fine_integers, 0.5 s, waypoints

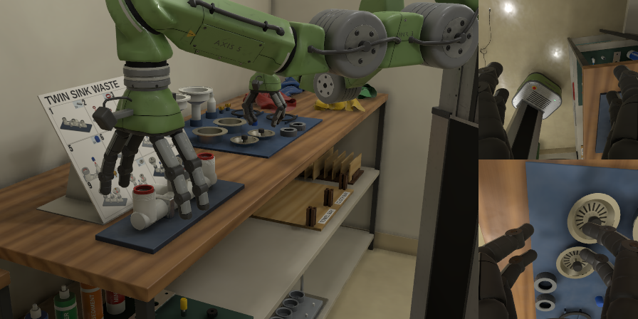R 219 -565 90, 0 0 -100, 79 -61 0, 57, tips 19 -36 146, 18 36 146, -18 36 146, -18 -37 146. L 679 269 212, 0 0 -100, 62 -78 0, 126, tips 18 74 147, 18 -74 147, -18 -74 147, -18 74 147. Base. Camera 774 990 492, -28 -91 -31, -96 29 0
21893,-56461,8991,-28207,-13818,-60,5652,1891,-3606,14629,1842,3645,14637,-1842,3613,14599,-1842,-3665,14620,67890,26881,21241,29644,10353,-22,12610,1842,7400,14657,1842,-7408,14654,-1842,-7408,14654,-1842,7408,14653,0,0,0

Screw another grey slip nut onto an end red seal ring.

9576,-66464,5550,-29375,-11121,88,5698,1890,-3624,14631,1842,3680,14641,-1842,3647,14603,-1842,-3698,14624,67875,26834,21261,29639,10353,-29,12610,1842,7401,14657,1842,-7409,14653,-1842,-7408,14653,-1842,7408,14653,-1,6,2
